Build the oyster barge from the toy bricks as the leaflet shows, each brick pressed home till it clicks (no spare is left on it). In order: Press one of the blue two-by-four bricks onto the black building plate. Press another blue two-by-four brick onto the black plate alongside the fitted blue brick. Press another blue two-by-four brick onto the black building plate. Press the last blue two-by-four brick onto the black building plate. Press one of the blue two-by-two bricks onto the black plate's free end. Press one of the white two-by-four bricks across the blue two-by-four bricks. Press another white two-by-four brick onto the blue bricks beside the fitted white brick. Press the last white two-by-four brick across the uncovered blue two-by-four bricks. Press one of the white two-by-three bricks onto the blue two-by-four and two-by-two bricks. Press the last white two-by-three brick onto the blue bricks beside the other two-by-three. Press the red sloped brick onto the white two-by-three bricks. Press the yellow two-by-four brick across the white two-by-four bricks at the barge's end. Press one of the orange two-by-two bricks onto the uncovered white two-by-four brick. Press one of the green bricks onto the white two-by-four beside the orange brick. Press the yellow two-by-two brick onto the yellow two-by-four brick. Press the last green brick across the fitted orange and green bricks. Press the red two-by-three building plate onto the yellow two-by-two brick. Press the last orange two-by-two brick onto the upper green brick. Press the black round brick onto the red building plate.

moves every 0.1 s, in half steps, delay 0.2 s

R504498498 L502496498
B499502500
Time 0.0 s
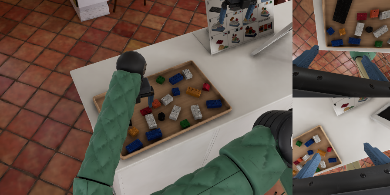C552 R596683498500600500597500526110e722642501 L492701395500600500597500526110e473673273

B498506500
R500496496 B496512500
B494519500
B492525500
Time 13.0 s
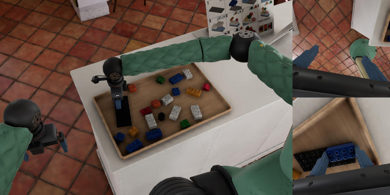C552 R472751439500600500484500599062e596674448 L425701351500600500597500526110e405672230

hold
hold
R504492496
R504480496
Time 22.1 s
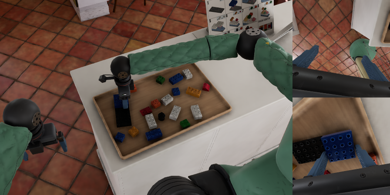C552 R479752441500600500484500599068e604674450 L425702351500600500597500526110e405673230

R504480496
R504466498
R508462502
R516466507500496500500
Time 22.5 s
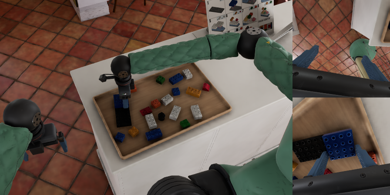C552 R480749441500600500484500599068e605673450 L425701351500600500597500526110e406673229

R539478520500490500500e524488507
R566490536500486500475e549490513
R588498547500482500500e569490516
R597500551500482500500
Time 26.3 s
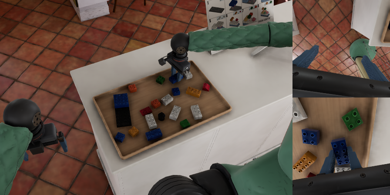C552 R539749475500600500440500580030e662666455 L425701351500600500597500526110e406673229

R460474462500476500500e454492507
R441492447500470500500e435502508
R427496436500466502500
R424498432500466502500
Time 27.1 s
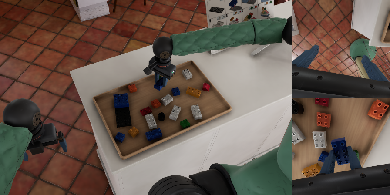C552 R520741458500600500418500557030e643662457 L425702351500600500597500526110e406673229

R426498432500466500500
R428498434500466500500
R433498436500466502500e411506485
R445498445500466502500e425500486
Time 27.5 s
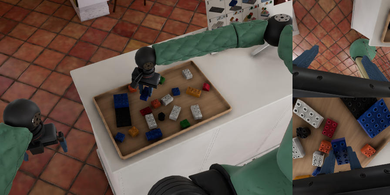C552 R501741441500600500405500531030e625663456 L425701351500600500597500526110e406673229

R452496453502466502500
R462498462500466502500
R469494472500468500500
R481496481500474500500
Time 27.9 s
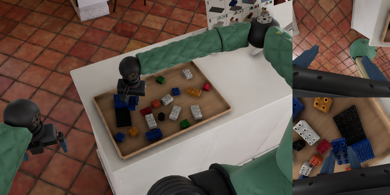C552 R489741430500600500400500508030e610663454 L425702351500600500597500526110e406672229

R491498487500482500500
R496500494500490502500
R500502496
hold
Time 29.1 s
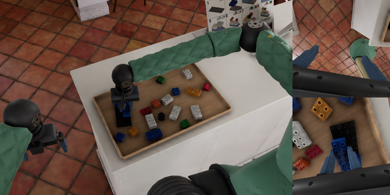C552 R482747425499600500401499484030e604666452 L425701351500600500597500526110e406672229

R502510498
R504514498
R504520498e482512493
R504528498
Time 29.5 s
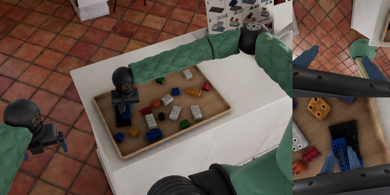C552 R482750425499600500401499484030e604668451 L425701351500600500597500526110e406672229

R504532498500500498500
R504534498
R504530498
hold
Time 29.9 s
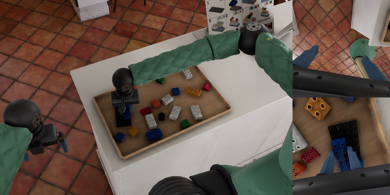C552 R482751425499600500401500484031e603668451 L425701351500600500597500526110e405672229

hold
R504514498
R504500498498500500510
R504498498498500500506
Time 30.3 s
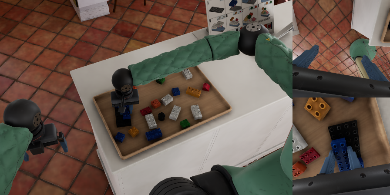C552 R482751425500600501401500484030e602668451 L425701351500600500597500526110e405672230

R504496498
hold
hold
R504482498
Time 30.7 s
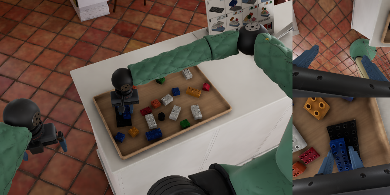C552 R482752425500600500401500484036e603668451 L425702351500600500597500526110e405672229

R502468498
R504462496
R513466491500498500500
R529476476500494500500
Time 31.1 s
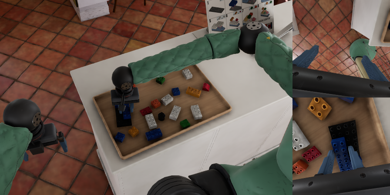C552 R482748425500600500401500484036e604667451 L425701351500600500597500526110e406672229

R546488456500490500533e522490507
R565496439500488500500
R578498430500488500500
R582500428500488500500
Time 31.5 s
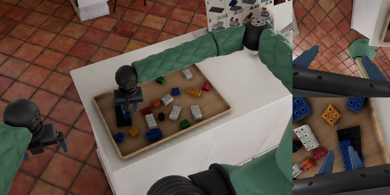C552 R486744421500600500402500481036e608664453 L425702351500600500597500526110e406672229

R576498434500488500500
R563500441500488500500
R549500453498490500500
R536500468498492498500e510498503
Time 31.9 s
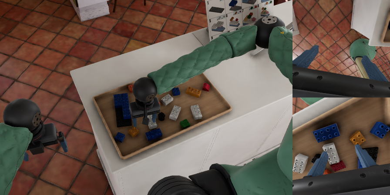C552 R504744406499600500404500471069e618664455 L425701351500600500597500526110e406672229

R523498481500494498500
R511498491500496500500
R504498496
hold
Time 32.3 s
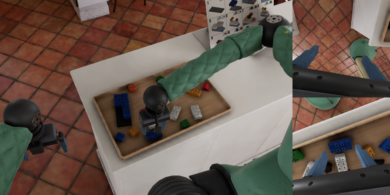C552 R512744398500600500406500465069e621663456 L425701351500600500597500526110e406672229

hold
R502506498
R502516496
R502518496
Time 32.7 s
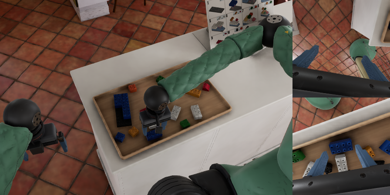C552 R512744398500600500407500464069e622663456 L425701351500600500597500526110e406672229

R504516498
R504510500
R502506500
hold
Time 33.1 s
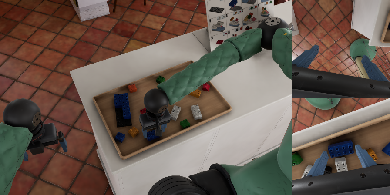C552 R512748398500600500407500464069e621666455 L425701351500600500597500526110e406672229

hold
R502496498500500500477
hold
hold
hold
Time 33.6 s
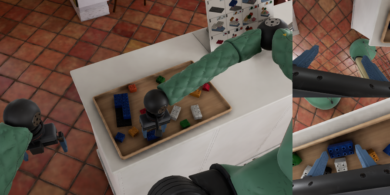C552 R512749398500600500407500464069e621666455 L425701351500600500597500526110e406672229

hold
hold
R504484498
R502468498
R498452502500504500500
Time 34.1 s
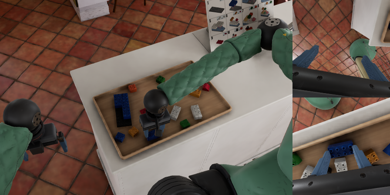C552 R512749398500600500407500464056e621666455 L425701351500600500597500526110e406672229

R492446506500512500500
R477458515500528500500
R463480524500544500500
R452492531500554500500
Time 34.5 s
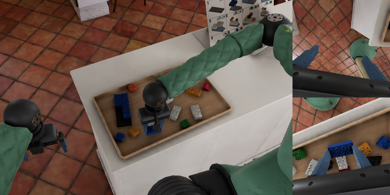C552 R511740399500600500405500468056e621662456 L425701351500600500597500526110e406672229

R448496537500562500500e460510492
R446498537500564500500
R444496537502566500500
R446498535502566500500
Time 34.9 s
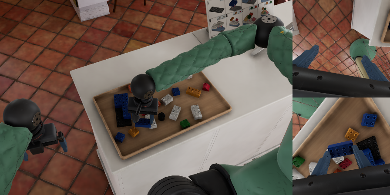C552 R499738407500600499401500513056e616663455 L425702351500600500597500526110e406672229

R446498535502564500500
R448496535500564500500
R450496533500564500500e455512485
R456498530502566500500e459510486
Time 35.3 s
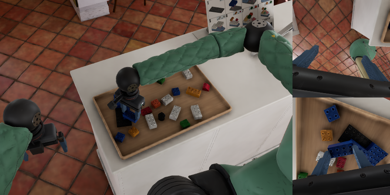C552 R486738415501600500419501559056e607666452 L425701351500600500597500526110e406672229

R463496524502566500500e463514486
R473496519500562502500e471516488
R479496515500556502500
R485496511502542500500
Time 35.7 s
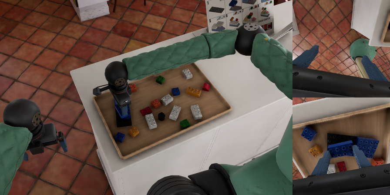C552 R477738421501600500457501590056e600668450 L425702351500600500597500526110e406672229

R494498506502526500500
R498500500
R502502498500504500500
R502502498
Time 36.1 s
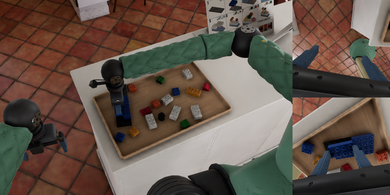C552 R474738423500600500483500599056e598670449 L425701351500600500597500526110e406672229

hold
hold
hold
R504508498
R506522500
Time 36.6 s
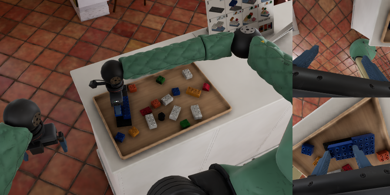C552 R474739423500600500484500599056e597671449 L425701351500600500597500526110e406672229

R506530502
R506528504
R506520502
R504510498
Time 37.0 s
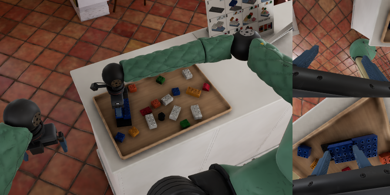C552 R474743423500600500484500599056e598673448 L425701351500600500597500526110e406672229

R504504498
hold
R502502498
hold
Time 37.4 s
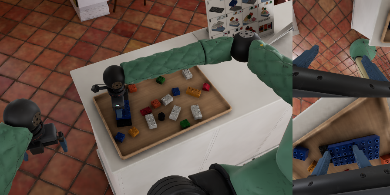C552 R474747424500600500484500599056e598675448 L425701351500600500597500526110e406672229

hold
R502498498
hold
hold
hold
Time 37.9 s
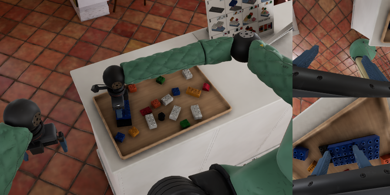C552 R474747424500600500484500599056e598675448 L425702351500600500597500526110e405672229

R504496498
hold
R502496498
hold
R502496498500500500510
R502496498500500500506
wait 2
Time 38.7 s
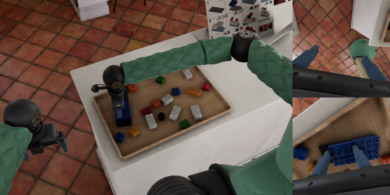C552 R474747424501600500484500599056e598675448 L425701351500600500597500526110e406672229

hold
R504490498
R504484498
hold
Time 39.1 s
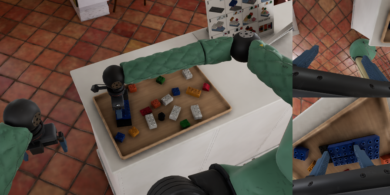C552 R474746424501600500484500599062e598675448 L425701351500600500597500526110e406672229

hold
R502498498500500502483
hold
R502496498500500500500
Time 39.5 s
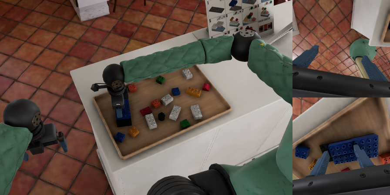C552 R474745424500600500484500599062e598674448 L425701351500600500597500526110e406672229

hold
R502498498
R504502498
R504506498
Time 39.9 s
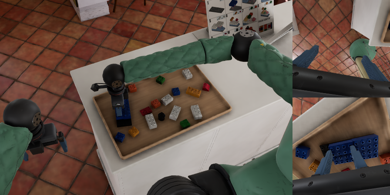C552 R474745424500600500484500599045e598674448 L425701351500600500597500526110e406672229

R502510498
R502514498
R502518498
R502526498
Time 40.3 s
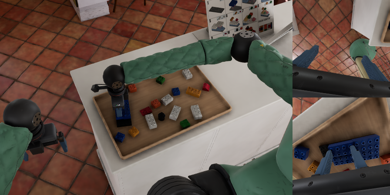C552 R474746424500600500484500599046e598675448 L425701351500600500597500526110e406672229

R502532498
R502532498
R502534498
hold
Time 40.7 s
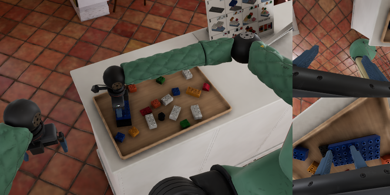C552 R474747424500600500484500599046e598676448 L425701351500600500597500526110e405672229

hold
R504522498
R504510498
R504492494500502500500
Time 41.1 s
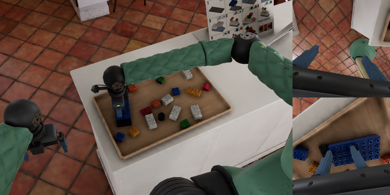C552 R474747424500600500484500599046e597676447 L425701351500600500597500526110e405672230

R503478488500506500500
R506474468500516502500e488494497
R509484446500526502492e488500495
R510492430500532500500
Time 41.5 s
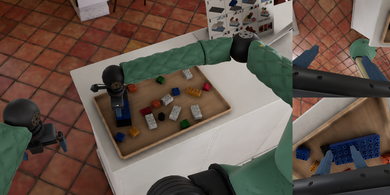C552 R474745423501600500487500599045e598676448 L424702351500600500597500526110e405672229

R508496422498534500500
R508498422498534500500
R508500430500532500500
R505500440500534500500
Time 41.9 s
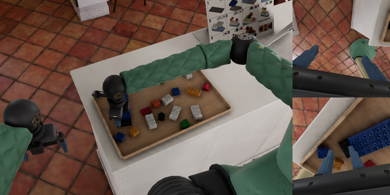C552 R476744407500600500511500599037e596677447 L425701351500600500597500526110e406673229

R507498452500532500500
R506498466500526500500e482510491
R505496480500518500500
R503496490
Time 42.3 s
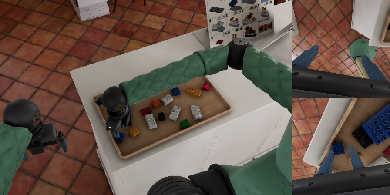C552 R477744396500600500535500594037e594681445 L425701351500600500597500526110e405672229

R502498496
hold
hold
R502506498
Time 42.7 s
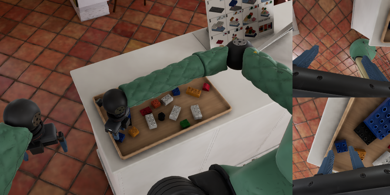C552 R477744394500600500540500592037e593682444 L425701351500600500597500526110e405673229

R502514498
R504518498
R504516500
R502510500
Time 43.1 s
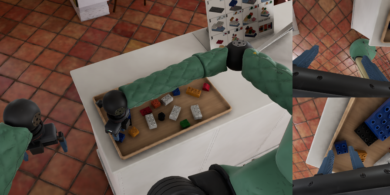C552 R477746394500600500540500592037e593683444 L425701351500600500597500526110e405673229

R502506498
hold
hold
R502498498500500500477
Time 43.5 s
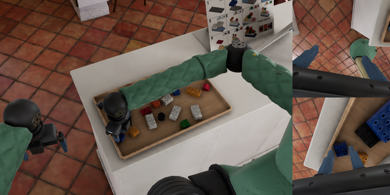C552 R477749394500600500540500592037e593684444 L425701351500600500597500526110e405673229

hold
hold
hold
hold
hold
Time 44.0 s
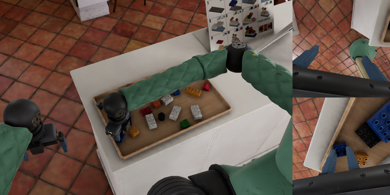C552 R477749394500600500540500592025e593685444 L425701351500600500597500526110e405673229

R502482498
R502466498500502500500
R504450502500504500500
R506444506500508500500
R507458518500520500500
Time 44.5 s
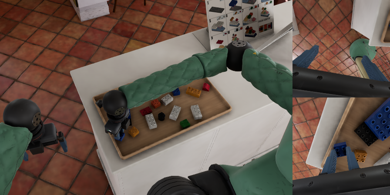C552 R477746394500600500541500591024e593683444 L425701351500600500597500526110e405673229

R508480531500536500500e506498502
R510494543500552500500e514506503
R513496549500562500500e518512503
R514498545500564500500e516518501
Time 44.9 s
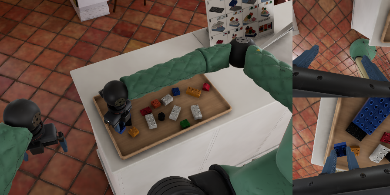C552 R478738399500600500559500581024e595680446 L425701351500600500597500526110e405672229

R510496539500566500500e510516499
R508496531502564500500e506518496
R507498520502558500500e502520494
R505498512500542500500e498516494
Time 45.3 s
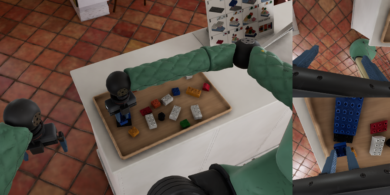C552 R480738409500600500590500544024e600683447 L425701351500600500597500526110e405673229

R503496510500528500500
R504502504500512500500
R504504500
hold
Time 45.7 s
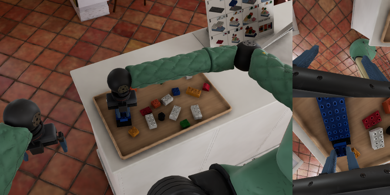C552 R480738412500600500598500518024e602685446 L425701351500600500597500526110e406672229

R502498498
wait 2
R502512498
R502526498500502500500
R502532500
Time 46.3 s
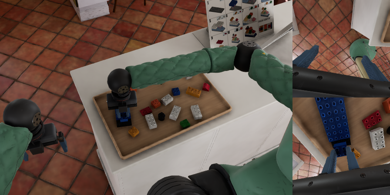C552 R480739412500600500599500517024e602686446 L425701351500600500597500526110e406672229

R500526502
R502518502
R502510500
R502510498
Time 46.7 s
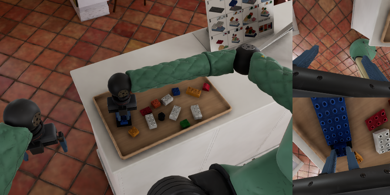C552 R480745413501600500599500516024e603690445 L425701351500600500597500526110e406672229

R502512496
R504518496
R504520496
R504516498
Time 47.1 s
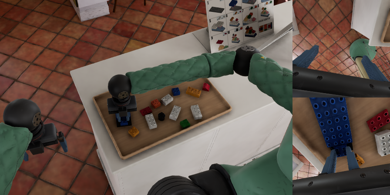C552 R480747413500600500599500516024e603691445 L425701351500600500597500526110e406672229

hold
hold
R504506498
R504498498500500500510e492496500
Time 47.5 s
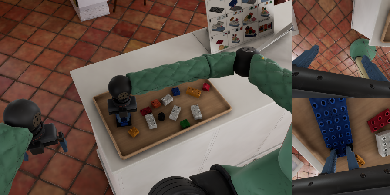C552 R480748413500600500599500516025e603691444 L425701351500600500597500526110e405672229

R504496498500500500506
hold
hold
hold
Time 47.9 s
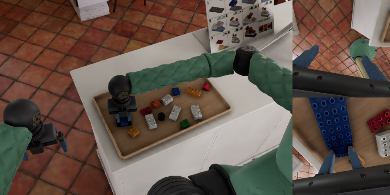C552 R480748413500600500599500516034e603691445 L425702351500600500597500526110e405672229

R502496496
R502496498
R502484498
R508474500500498500500
